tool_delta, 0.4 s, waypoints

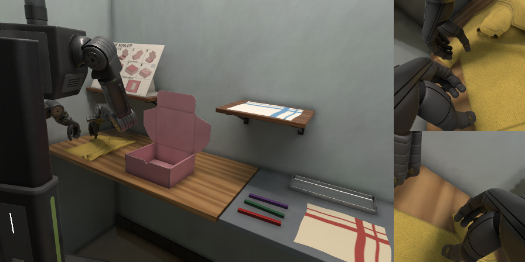R -560 481 1364, -5 100 4, -70 -6 71, 36, tips 12 15 105, 17 64 105, 3 64 105, -11 64 103, -23 65 92. L -619 463 1254, 0 100 0, -28 0 -96, 30, tips 13 -18 104, 18 -61 105, 3 -61 105, -11 -61 102, -23 -62 92. Base. Camera 528, 2 29 96, 100 -7 0

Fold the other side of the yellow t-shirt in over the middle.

R465561529503501477499t500500500i500500500m500500500r500500500l500500500 L500500500500500500501t500500500i500500500m500500500l500500500 B500500500
